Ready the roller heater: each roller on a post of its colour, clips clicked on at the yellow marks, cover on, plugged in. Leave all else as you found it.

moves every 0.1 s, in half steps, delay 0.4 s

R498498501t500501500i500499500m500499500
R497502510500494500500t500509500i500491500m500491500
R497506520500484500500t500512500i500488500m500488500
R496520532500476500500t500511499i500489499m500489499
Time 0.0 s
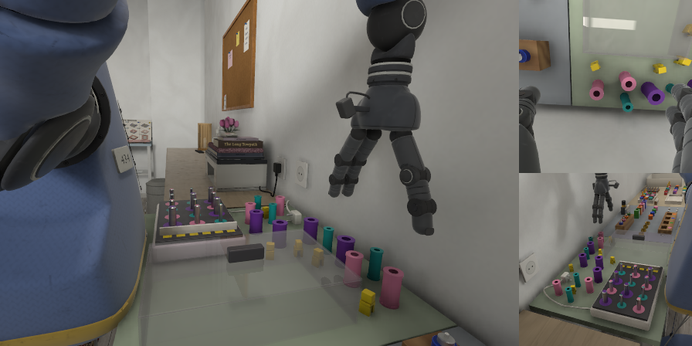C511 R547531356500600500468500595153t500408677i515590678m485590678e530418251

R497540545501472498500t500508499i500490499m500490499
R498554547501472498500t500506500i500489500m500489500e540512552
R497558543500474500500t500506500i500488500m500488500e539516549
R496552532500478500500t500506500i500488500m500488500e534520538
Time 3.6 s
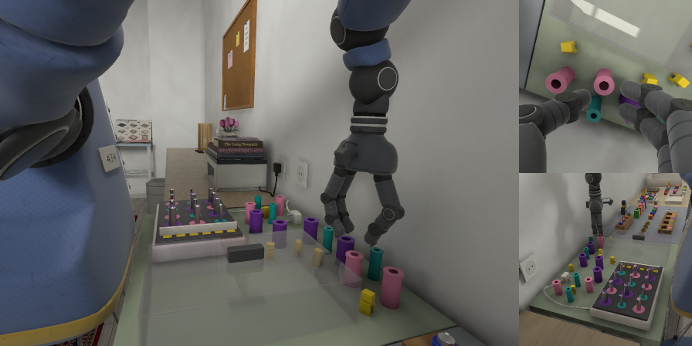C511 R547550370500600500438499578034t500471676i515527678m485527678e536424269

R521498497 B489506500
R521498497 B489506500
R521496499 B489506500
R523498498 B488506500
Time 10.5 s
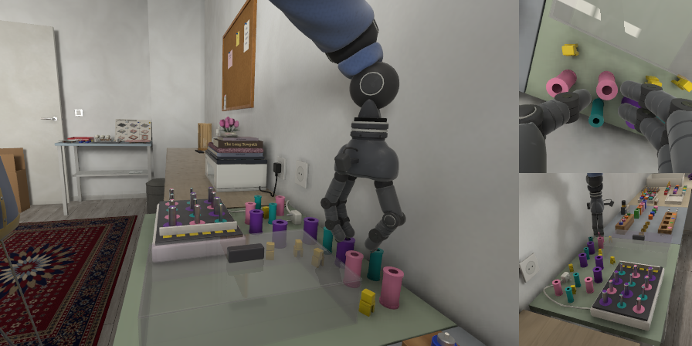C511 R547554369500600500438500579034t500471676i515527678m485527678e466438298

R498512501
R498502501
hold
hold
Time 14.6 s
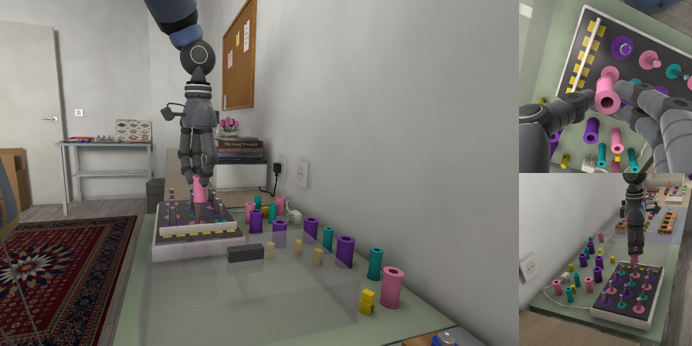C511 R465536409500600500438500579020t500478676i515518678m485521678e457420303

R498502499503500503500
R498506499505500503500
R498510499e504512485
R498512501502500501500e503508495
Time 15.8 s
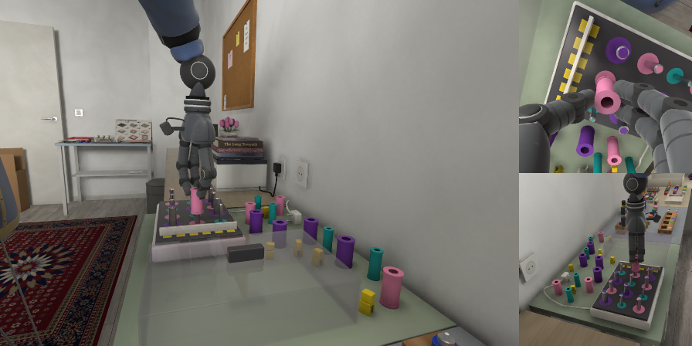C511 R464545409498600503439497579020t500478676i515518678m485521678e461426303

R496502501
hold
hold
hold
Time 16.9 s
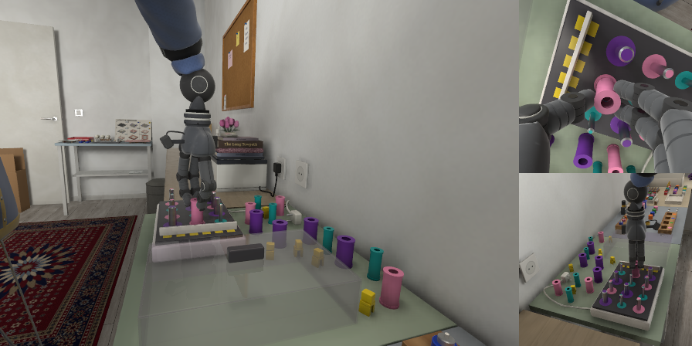C511 R464550409498600503439497579021t500477676i515519678m485522678e463429303

R519446492m500502500
R548466484498496499500e488488482
R577490473498494499500e496502482
R593504468e503514480
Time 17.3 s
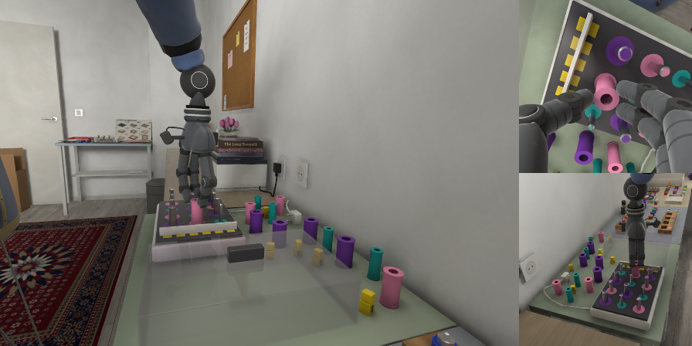C511 R464546409498600503439497579029t500473676i515523678m485526678e461427303

R595508467499496498500e506516483
R593506467499494498500e507516489
R591506468e508516492
R591508468499496498500e509516496
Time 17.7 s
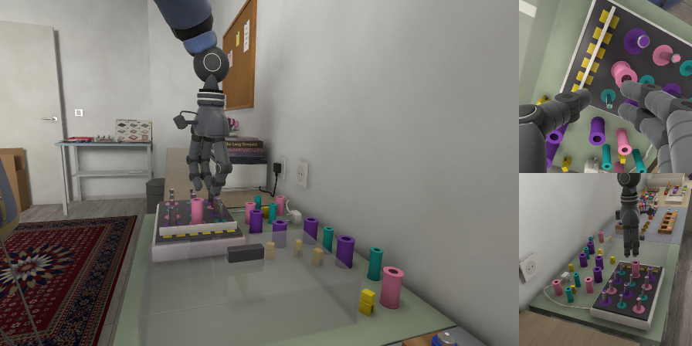C511 R474539405498600502436497577034t500471676i515527678m485527678e458424299

R592510466e510514501
R592512466499496498500e511516505
R593512468499496496500e514518510
R593512468499496496500e515518514
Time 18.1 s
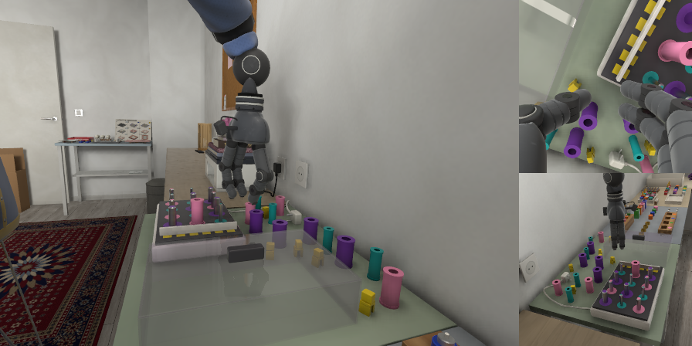C511 R498542397497600502433497575034t500471676i515527678m485527678e460428297

R592510466499496498500e516518519
R591512468499496498500e516520525
R593514468499496498500e519522530
R593514468499496496500e520522534
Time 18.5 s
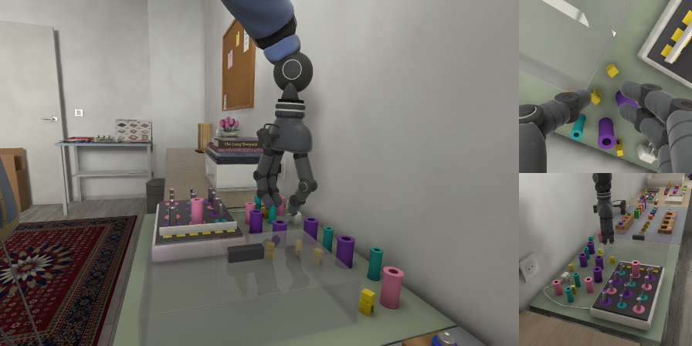C511 R516545390498600502431497573034t500471676i515527678m485527678e462430298

R589514469499496496500
R577516473499496498500
R568516478499496498500
R549516486499496496500
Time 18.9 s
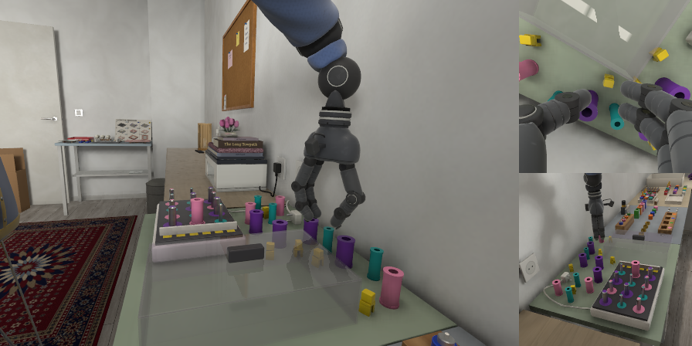C511 R540549381497600501429497570034t500471676i515527678m485527678e466434305

R532512490499496496500
R514506493e513524507
hold
hold
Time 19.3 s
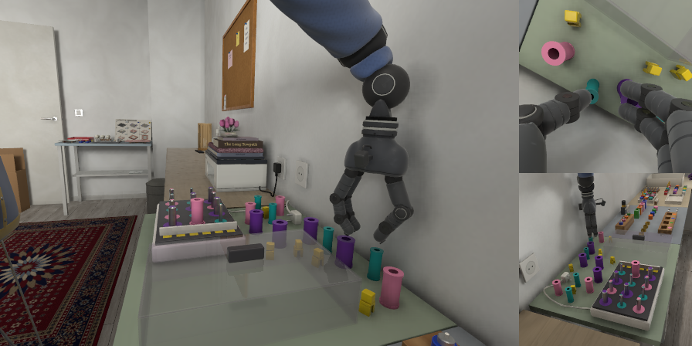C511 R557553375498600501427498568034t500471676i515527678m485527678e470439312

hold
hold
hold
R498506501m500499500
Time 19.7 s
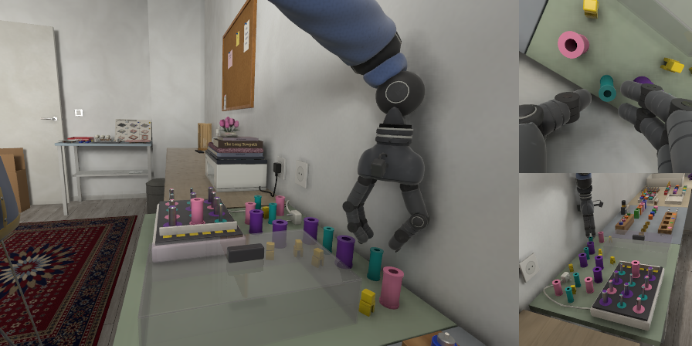C511 R560555374499600500426499567034t500471676i515527678m485527678e471441312

R499518504t500504499i500497499m500496499
R499524504t500503500i500497500m500496500
R498524501t500503499m500497499
R496520501t500508498i500494499m500493498
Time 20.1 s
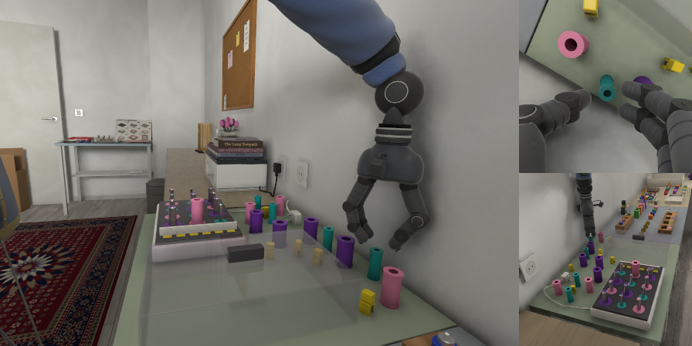C511 R560555374499600500426499567034t500471676i515527678m485527678e471442312

R498512501t500501500i500499500m500499500
R498504501t500505499i500496499m500495499
Rt500497502i500502501m500503501
hold
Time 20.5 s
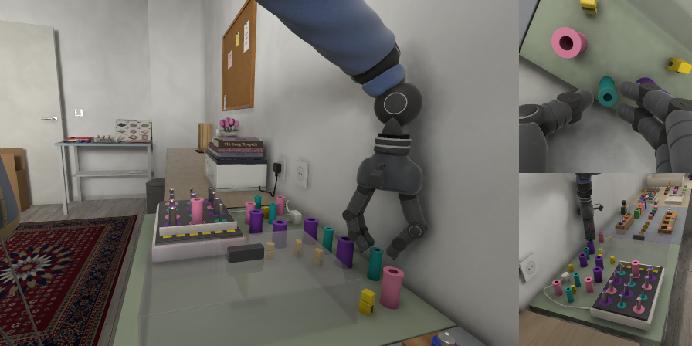C511 R560561374499600500426499567027t500475676i515524678m485523678e472445311

Ri500502501
Rt500503500i500496500m500497500
Rt500505500m500496500
Rt500505500i500495500
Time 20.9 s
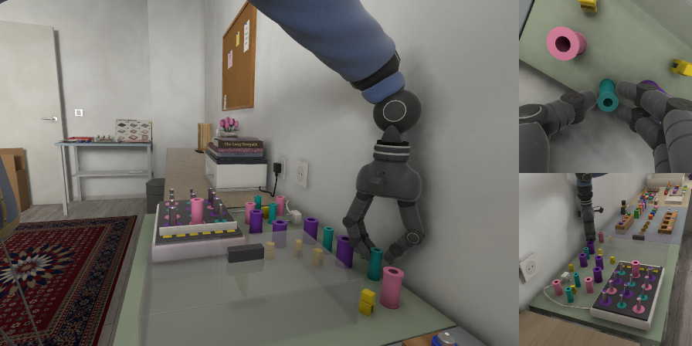C511 R560562374499600500426499567020t500478675i515522677m485520677e473446311

Rt500505500i500495500m500496500
Rt500505500i500495500m500496500
Rt500499500i500499500m500499500
Rt500505498i500496499m500497499
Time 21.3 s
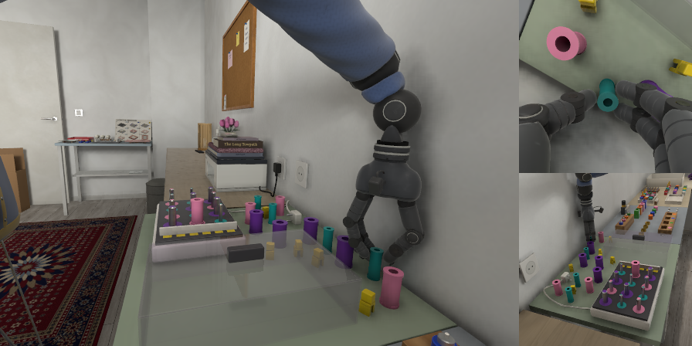C511 R560562374499600500426499567018t500479676i515520678m485520678e473446311

Rt500512495i500492497m500493497
R498494501t500516493i500488495m500490496
R498480501m500490496
R498460501t500514494i500487495m500489496
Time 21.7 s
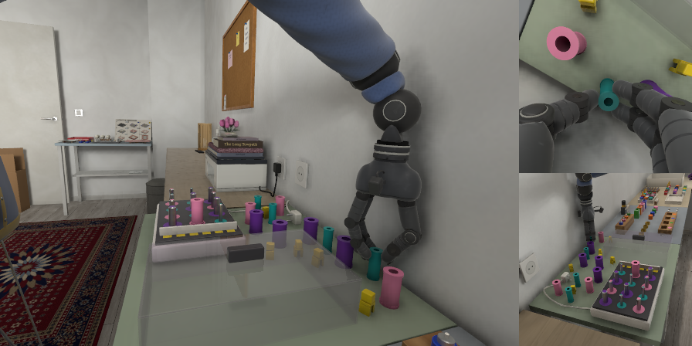C511 R560562374499600500426499567014t500481677i515518679m485518678e473446311

R493438502
R486426507
R460428518e481462501
R432438530e478460490
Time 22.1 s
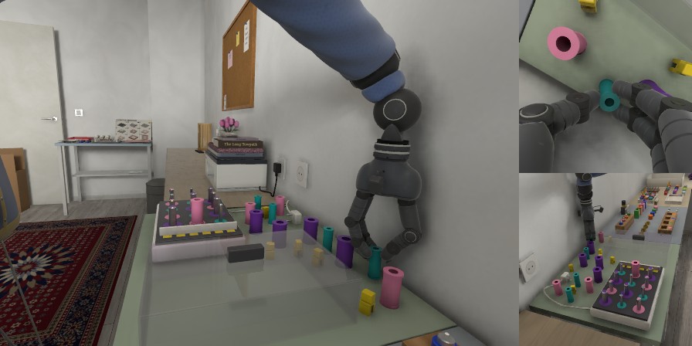C511 R560561374499600500426499567011t500484676i515517678m485517677e472445311

R414452537e482468483
R408464542e484476481
R405474546e488482484
R405476546e489484487
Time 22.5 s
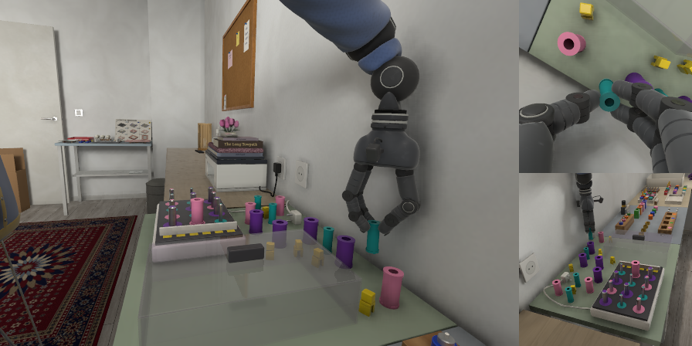C511 R557547376500600501426499567011t500484676i515517678m485517677e468437310

R403480545e490488489
R403482547e491490494
R403486547e494492498
R403488547e496492501
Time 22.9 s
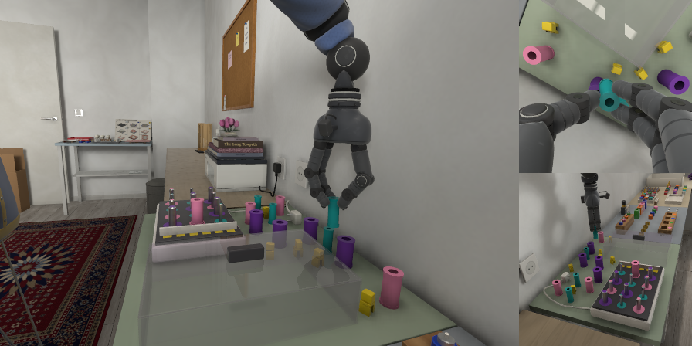C511 R535538386500600500426500567011t500484676i515517678m485517677e462428304

R401490546
R401492546
R403496547
R405498546e501494519
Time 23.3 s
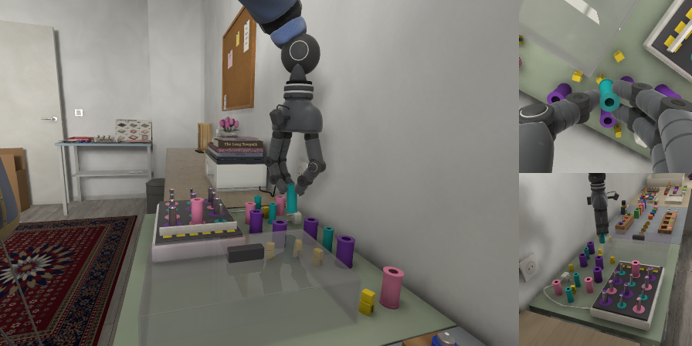C511 R514535396500600500426500567011t500484676i515517678m485517677e460425302

R412500543e501494521
R424502538e503500519
R443508528
R462510519
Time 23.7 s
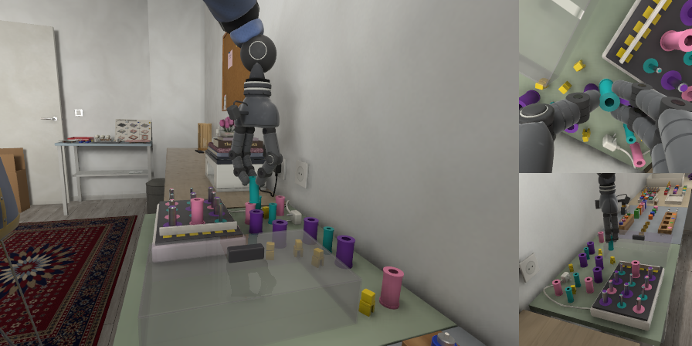C511 R493534406500600500426500567011t500484676i515517678m485517677e459422305

R479506509
hold
R498498501
hold
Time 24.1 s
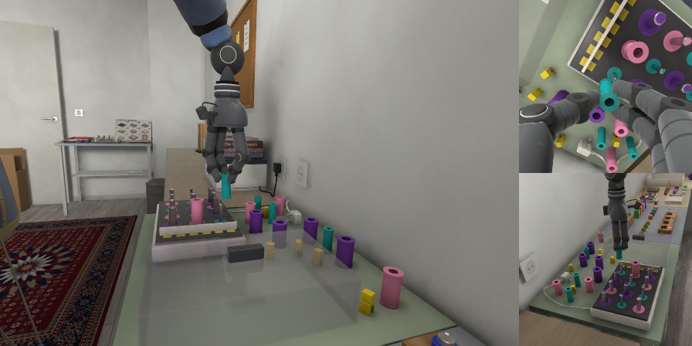C511 R479535413500600500426500567011t500484676i515517678m485517677e459422308

R498498501499498502500
R499502502500498506500
R501508502504500509500
R502514501
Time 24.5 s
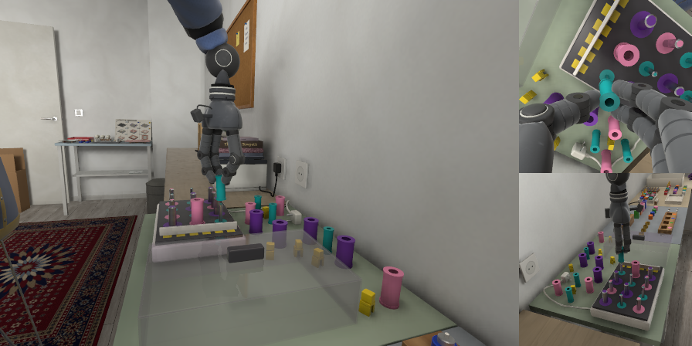C511 R478536413499600501426499567011t500484676i515517678m485517677e460422308

R498516499
R496516501
R495518503
R498528501
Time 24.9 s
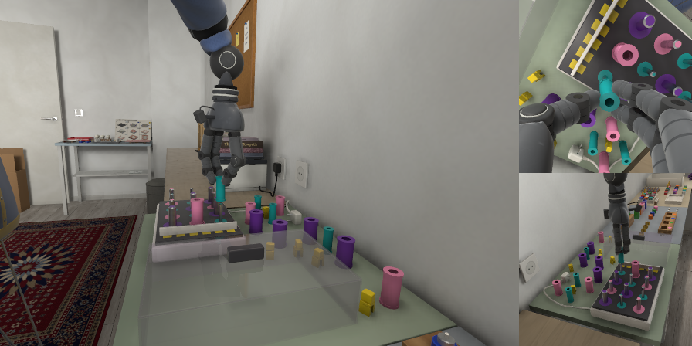C511 R478537414495600502425495566011t500484676i515517678m485517677e461425307

R498536501e513520505
R498534501e511516505
R498526501
R498516501
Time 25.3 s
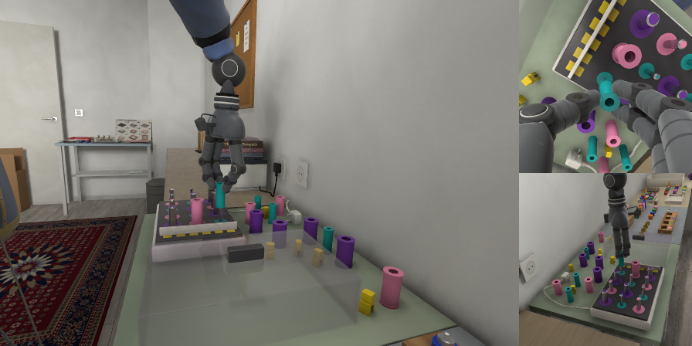C511 R478541414495600502425495566011t500484676i515517678m485517677e462427307

R498508501
R498502501
hold
hold
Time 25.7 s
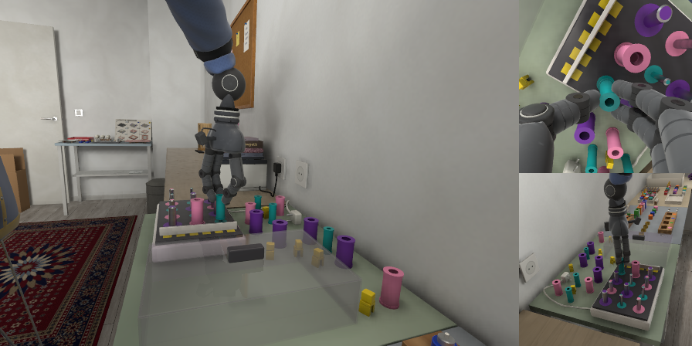C511 R478549414495600502425495566011t500484676i515517678m485517677e465430308

R498500501t500507498i500493498m500494499
Rt500501500i500499500m500499500
Rt500499500i500502500m500502500
R498496499t500498500i500503500m500503500
R498480501t500497500i500504500m500504500
R499462502500498500500t500491500i500508500m500508500
R513446499500490500500t500488500i500511500m500511500
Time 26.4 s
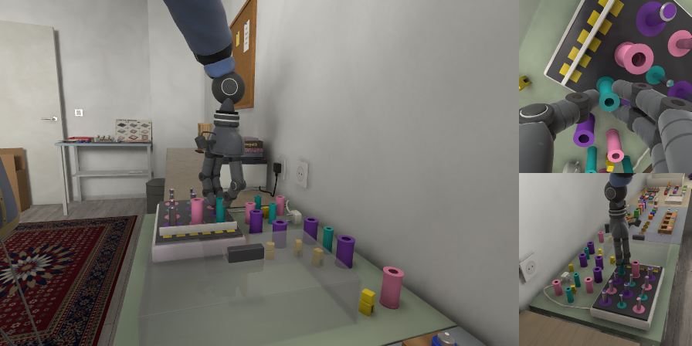C511 R478550414495600502425494566014t500482676i515518678m485518678e465431308

R530442495499482498500t500490500m500508500
R560470493499474496500i500505500e489480510
R585506489499468496500e502498517
R597532486499466498500e513514522
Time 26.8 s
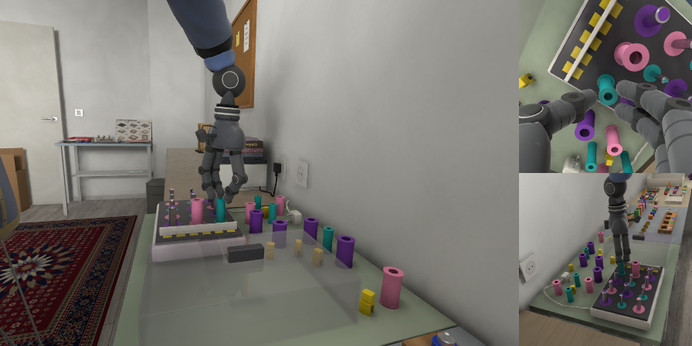C511 R479545414494600502424494565026t500476676i515524678m485524678e464430308

R592544487499466496500
R580546488499470496500
R567542489499474496500
R551534493500476494500
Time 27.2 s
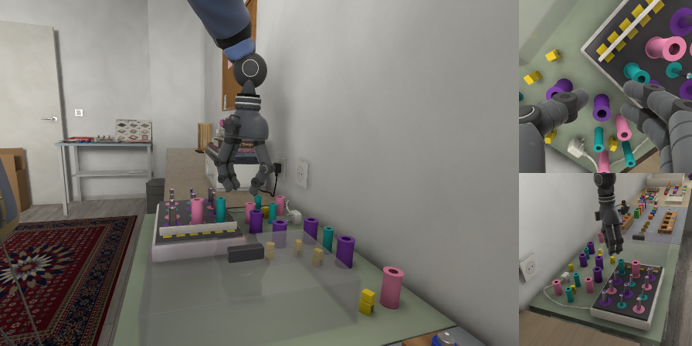C511 R494541411496600501412496548040t500468676i515531678m485530678e462425309

R534524496500480494500
R515512498499488496500
hold
hold
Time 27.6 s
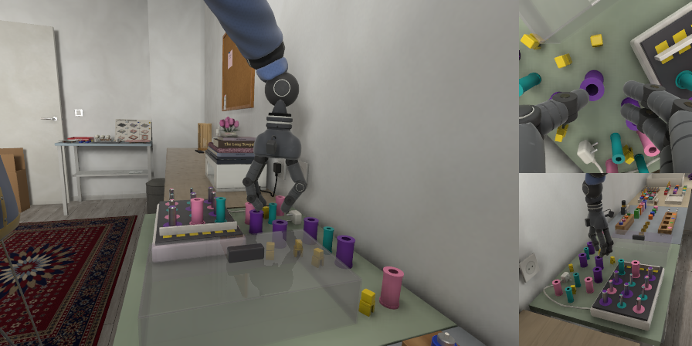C511 R512552408498600500403498525040t500468676i515531678m485530678e466431315

R498496501
R499498502
R499508502
R498518501502502501500e506514500
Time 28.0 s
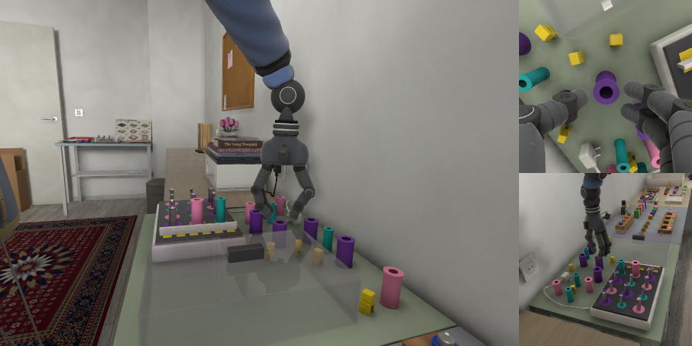C511 R515554408499600499402499520040t500468676i515531678m485530678e466432315

R498526499
R498526499
R498520501
R497514503
